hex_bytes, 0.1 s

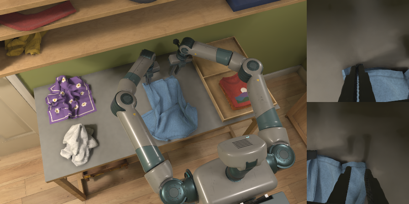R 109 1326 947, -23 97 4, 92 20 33, 30. L -43 1374 910, -2 100 5, 92 0 39, 5. Base. Camera 2191, -1 87 49, 100 1 0

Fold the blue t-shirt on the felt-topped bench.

80780980C7F37FE7F0BDD8027E97B3800800800F31800800800
